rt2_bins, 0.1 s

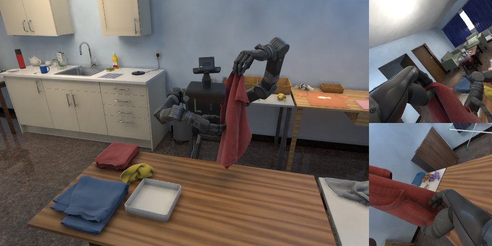R 586 186 338, -57 81 -10, 80 53 -26, 53, tips 15 12 124, 21 80 125, 4 81 125, -13 81 122, -28 83 109. L 587 252 587, 38 -45 -81, -52 61 -59, 0, tips 16 -46 121, 21 -59 125, 4 -58 124, -13 -54 122, -28 -56 109. Base. Camera 1679 341 843, -87 -27 -42, -29 96 -2

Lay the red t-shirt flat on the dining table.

0 127 130 128 128 128 128 115 128 128 128 128 128 128 128 128 128 128 128 128 128 128 128 128 128 128 128 128 128 254 128 128 128 128 128 128 128 128 128 128 128 128 128 128 128 128 128 128
